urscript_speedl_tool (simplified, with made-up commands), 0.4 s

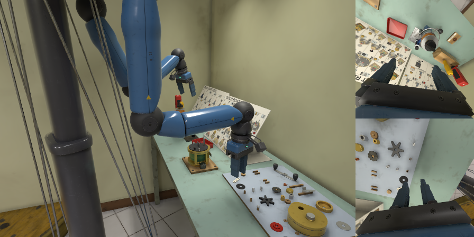R 210 418 680, 0 100 1, -78 0 -62, 31. L 52 224 1235, 23 96 18, -62 0 79, 94. Base. Camera 527, -1 30 96, 100 3 0

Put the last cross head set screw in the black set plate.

right: speedl(in_tool([0.174, 0.023, 0.060, 0.00, 0.00, 0.35]), a=5)
right: rq_move(170)
left: speedl(in_tool([0.000, 0.000, 0.000, 0.00, 0.00, 0.00]), a=5)
left: rq_move(0)
set_base([0.000, 0.000, 0.000])
